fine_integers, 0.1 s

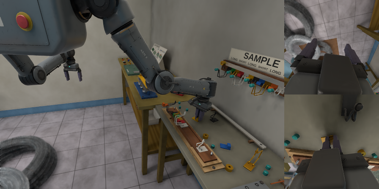R 294 -674 841, 0 -1 -100, -72 -69 0, 13. L 505 238 956, 0 0 -100, 0 -100 0, 94. Base. Camera -493 -440 1387, 88 13 -46, 15 -99 0
29431,-67447,84145,28858,-12275,82,1293,50503,23833,95649,31414,6,0,9400,0,0,0

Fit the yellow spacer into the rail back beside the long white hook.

29431,-67447,84545,28859,-12269,80,46,50505,23835,95652,31415,5,0,9400,-3,14,3
